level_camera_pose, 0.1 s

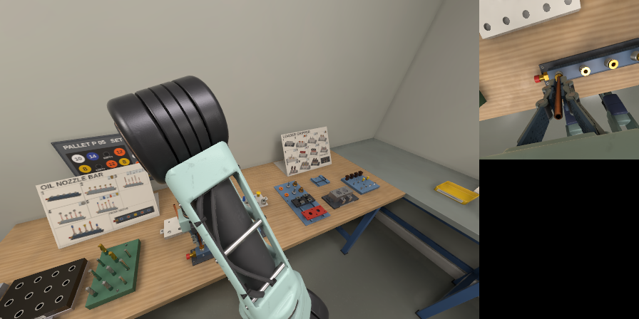R -160 630 357, 0 100 0, 93 0 37, 9. Base. Camera 739, 0 55 83, 100 0 0
R460657339500600500593500537009 B500500500

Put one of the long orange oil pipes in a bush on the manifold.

R460660339500600500593500537000
